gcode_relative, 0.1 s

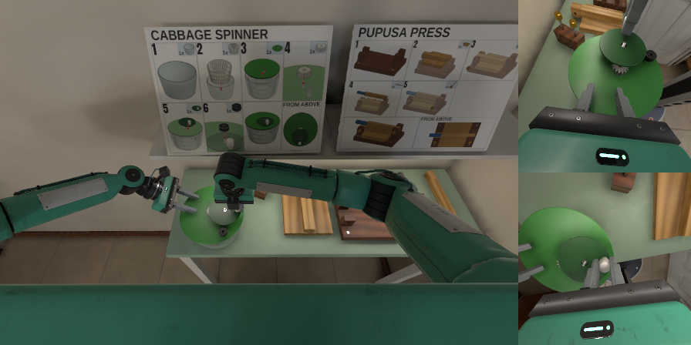R 464 71 1033, 2 0 -100, -3 -100 0, 19. L 496 223 1004, -1 -75 -66, -100 1 0, 40. Base. Head 0 54. Camera 127 2 1702, 58 0 -82, 0 -100 0

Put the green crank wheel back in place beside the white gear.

T1 G91 G1 X-0.1 Y0.4 Z-0.6 A0.0 B0.0 C0.0 S37.5
